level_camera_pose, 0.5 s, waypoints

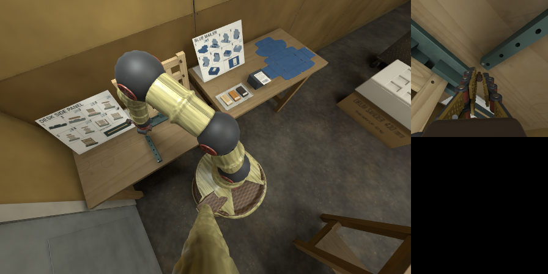R -414 862 407, -34 92 19, -15 15 -98, 11. Base. Camera 955, 0 92 39, 100 0 0
R396716352466592519485515402011 B500500500

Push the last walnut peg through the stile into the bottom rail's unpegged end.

R401718356439556556453531417000
